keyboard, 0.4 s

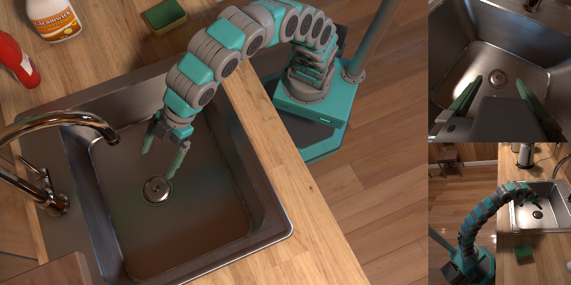R -167 876 305, -41 82 -41, -71 0 71, 78. Camera 1775, -4 93 37, 100 4 0

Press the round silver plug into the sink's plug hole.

> d7 r24 w5 z2
